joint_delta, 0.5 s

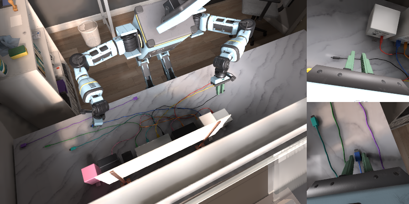R joints 139 87 -116 98 66 -89 112, 419 -644 18, -7 -42 -90, -99 15 1, 25. L joints 139 39 -104 109 75 -74 73, 582 170 100, 42 0 -91, 0 -100 0, 19. Torso joints 290. Base. Camera 978 -484 1069, -45 21 -87, 42 91 0

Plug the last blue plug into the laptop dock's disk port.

R493499498498497511505475 L500499500499500500500500 B500500500
